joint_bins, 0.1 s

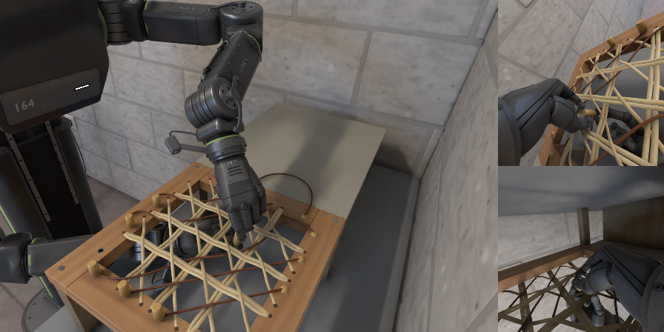R joints 14 12 -49 85 -113 -38 0, 554 -26 868, 74 -28 61, 51 82 -24, 0, tips 13 32 104, 14 47 106, 6 37 53, -9 36 47, -18 35 43. L joints 92 25 -104 99 52 -48 49, 559 -21 905, 15 2 -99, -75 66 -10, 10, tips 12 -23 105, 13 -55 105, 6 -37 62, -9 -34 55, -18 -33 50. Torso joints 677. Base. Camera 731 -315 1261, -39 73 -56, 87 49 3

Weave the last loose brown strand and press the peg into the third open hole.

128 128 128 128 128 128 128 1 128 128 128 128 128 128 128 128 128 128 128 128 128 128 128 128 128 128 128 128 128 128 33 128 128 128 128 128 128 128 128 128 128 128 128 128 128 128 128 128 128 128
